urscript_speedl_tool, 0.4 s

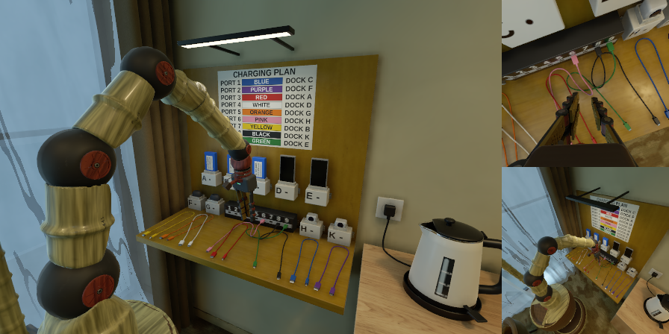R -9 440 896, 12 99 12, 71 0 -70, 26. Base. Camera 552, 0 26 97, 100 0 0

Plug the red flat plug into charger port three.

speedl(in_tool([-0.071, -0.010, -0.002, -0.17, 0.02, 1.16]), a=5)
rq_move(193)
set_base([0.000, 0.000, 0.000])
